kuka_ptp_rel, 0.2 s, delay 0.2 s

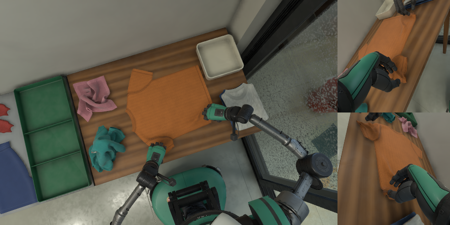R joints 58 65 -56 108 88 -56 -26, 494 -202 48, -1 -1 -100, 52 86 -1, 15, tips 15 32 124, 21 62 126, 4 62 125, -12 63 122, -28 65 109. L joints 23 39 -30 136 35 -81 18, 404 86 52, 0 -1 -100, -82 58 0, 24, tips 15 -27 124, 21 -66 125, 4 -67 125, -12 -67 122, -28 -69 109. Torso joints 205. Base. Camera 409 47 1164, 16 -5 -99, -30 -95 0

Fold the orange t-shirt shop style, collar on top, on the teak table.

R: PTP_REL {A1 -0.30, A2 0.17, A3 -0.14, A4 0.35, A5 -1.09, A6 0.61, A7 1.69}
R: GRIP(15.5)
L: PTP_REL {A1 -0.67, A2 -1.25, A3 -0.80, A4 0.28, A5 -4.03, A6 -1.51, A7 3.86}
L: GRIP(24.2)
